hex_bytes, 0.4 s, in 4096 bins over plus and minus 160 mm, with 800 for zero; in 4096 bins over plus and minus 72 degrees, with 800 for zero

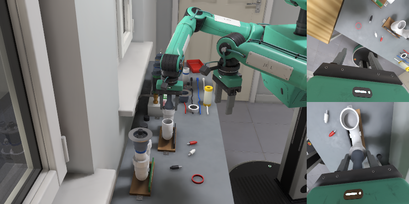R 72 685 1197, -1 100 1, -99 -1 12, 53. L 239 515 915, 0 100 0, -27 0 96, 70. Base. Camera 828, 0 48 88, 100 -1 0

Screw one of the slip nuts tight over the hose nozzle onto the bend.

7FE80680080080180591A8008008008008008005C3800800800
